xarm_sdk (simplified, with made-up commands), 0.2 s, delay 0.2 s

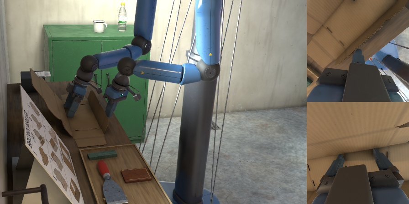R 484 -113 19, 39 -6 -92, -16 -99 0, 93. L 370 62 56, 23 -23 -95, -88 -47 -9, 0. Base. Camera 943 1462 708, -45 -81 -37, -88 47 6
right.set_servo_cartesian([484.1, -113.0, 19.0, -180.0, -23.3, -9.3])
right.set_gripper_position(844)
left.set_servo_cartesian([369.6, 62.3, 56.4, -174.3, -18.1, -63.4])
left.set_gripper_position(0)
base.move(0.0, 0.0, 0.0)

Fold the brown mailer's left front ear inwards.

right.set_servo_cartesian([480.3, -113.5, 1.4, -180.2, -21.8, -8.4])
right.set_gripper_position(847)
left.set_servo_cartesian([372.4, 98.2, 36.4, -183.7, -15.7, -28.6])
left.set_gripper_position(2)
base.move(0.1, 0.1, 0.0)
